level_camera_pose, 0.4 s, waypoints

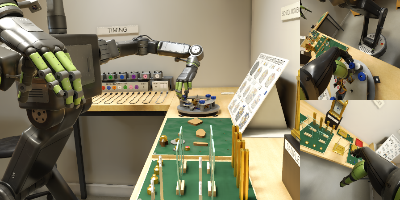R -177 90 472, 0 100 0, 93 0 -36, 96, tips 15 -12 123, 21 106 124, 4 106 125, -13 107 122, -28 104 102. L 146 277 1313, 0 100 0, 63 0 78, 21, tips 14 -28 125, 24 -64 125, 6 -64 125, -10 -42 56, -22 -42 51. Base. Camera 344, -1 21 98, 100 5 0
R456522368500600500593500464096t500500500i500500500m500500500r500500500l500500500 L537569578500600500563500578021t500500500i500500500m500500500r500500500l500500500 B500500500

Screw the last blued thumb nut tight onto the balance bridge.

L536569578500600500489500599023t500501500i500499500m500499500r500501504l500502504 B500500499
